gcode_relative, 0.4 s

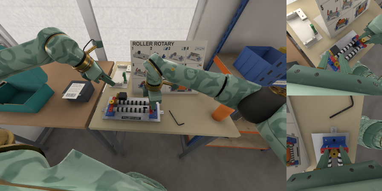R 445 90 80, 1 -1 -100, -88 -48 -1, 33. L 431 292 179, 41 -29 -87, -56 -83 1, 32. Base. Head 20 49. Camera 152 27 487, 61 23 -76, 35 -94 0

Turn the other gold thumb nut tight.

T1 G91 G1 X2.0 Y2.4 Z1.0 A-0.4 B0.5 C48.9 S33.4
